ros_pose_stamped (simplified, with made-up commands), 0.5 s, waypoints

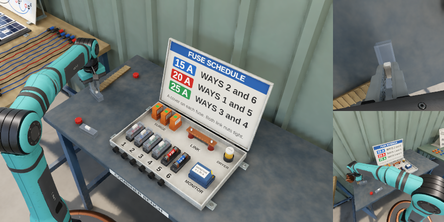R 616 110 60, 0 0 -100, -85 53 0, 11. Camera -330 -598 1032, 67 26 -70, 35 -94 -1
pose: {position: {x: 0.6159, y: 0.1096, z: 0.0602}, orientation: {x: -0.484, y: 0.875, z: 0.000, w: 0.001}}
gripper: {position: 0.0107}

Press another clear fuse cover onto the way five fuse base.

pose: {position: {x: 0.5685, y: 0.0089, z: 0.1156}, orientation: {x: -0.337, y: 0.942, z: 0.000, w: -0.002}}
gripper: {position: 0.0000}
